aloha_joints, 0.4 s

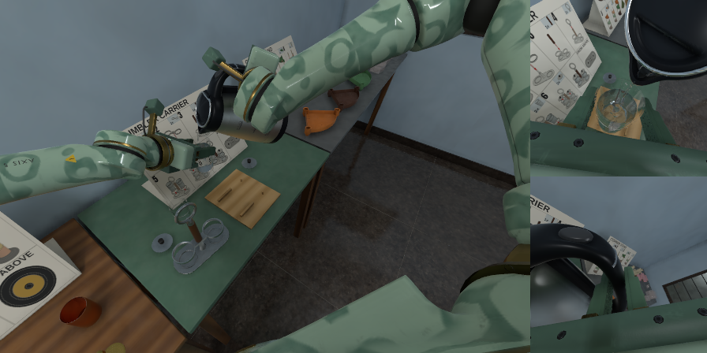R joints 121 31 -126 118 55 -101 -99, 586 -193 1244, 95 -24 -22, 11 -41 90, 17. L joints 91 24 -106 96 48 -33 -114, 565 -42 1093, 56 -61 -56, -74 -67 0, 57. Torso joints 430. Base. Camera 112 -30 1464, 61 -25 -75, -38 -92 0
[1.594, 0.412, -1.843, 1.668, 0.840, -0.578, -1.996, 0.52, 2.105, 0.548, -2.204, 2.056, 0.959, -1.768, -1.720, 0.16, 0.430, 0.000, 0.000, 0.000]

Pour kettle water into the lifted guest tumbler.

[1.590, 0.414, -1.840, 1.672, 0.833, -0.582, -1.992, 0.49, 1.980, 0.717, -2.150, 2.070, 0.780, -1.582, -1.653, 0.00, 0.431, 0.000, 0.000, 0.000]
